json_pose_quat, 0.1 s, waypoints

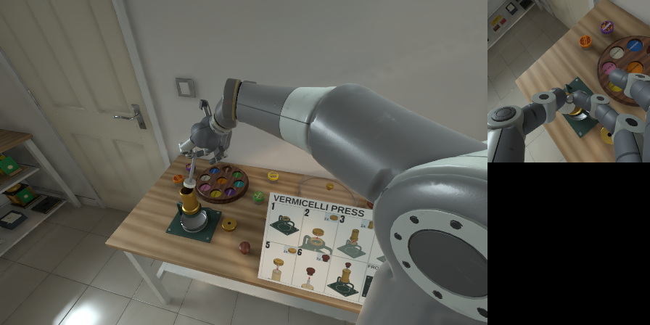R 520 404 341, 27 58 -77, 65 -70 -30, 6, tips 0 -15 175, 30 58 179, 0 14 176, -30 58 180. Base. Camera 25 170 723, 77 12 -62, 15 -99 0
{"arm": {"position": [0.520, 0.404, 0.341], "rotation": [0.248, -0.892, -0.298, -0.233], "gripper": 0.006, "thumb": [0.000, -0.015, 0.175], "index": [0.030, 0.058, 0.179], "middle": [0.000, 0.014, 0.176], "ring": [-0.030, 0.058, 0.180]}, "base": [0.000, 0.000, 0.000]}

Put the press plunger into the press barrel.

{"arm": {"position": [0.512, 0.419, 0.341], "rotation": [0.262, -0.885, -0.308, -0.231], "gripper": 0.000, "thumb": [0.000, -0.004, 0.170], "middle": [0.000, 0.000, 0.169]}}
